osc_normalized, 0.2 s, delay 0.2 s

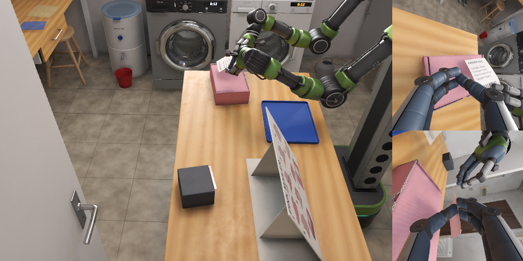R 659 -10 162, 46 88 -11, 19 2 98, 0, tips 0 -6 144, 12 5 146, -12 5 146. L 699 103 173, 42 -46 -78, -10 -88 47, 0, tips 0 5 144, 12 -4 146, -12 -4 146. Base. Camera 793 1380 1025, 3 -72 -69, -100 -4 0

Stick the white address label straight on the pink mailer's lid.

[0.001, -0.002, -0.001, 0.000, 0.000, 0.000, 1.00, 0.000, 0.000, 0.000, 0.000, 0.000, 0.000, 0.000, 0.000, 0.000, 0.001, -0.003, 0.000, 0.000, 0.000, 0.000, 1.00, 0.000, 0.000, 0.000, 0.000, 0.000, 0.000, 0.000, 0.000, 0.000, 0.000, 0.000, 0.000]
